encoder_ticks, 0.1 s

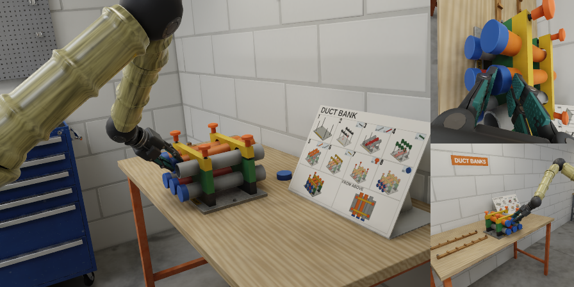R joints 135 35 34 122 50 54 57, 789 -214 150, 74 -15 -65, 41 -67 62, 29. Torso joints 566. Base. Camera -252 -975 526, 84 48 -25, 47 -88 -10
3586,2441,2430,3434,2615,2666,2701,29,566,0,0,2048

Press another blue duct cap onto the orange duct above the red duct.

3601,2450,2426,3429,2662,2629,2661,26,565,0,0,2048
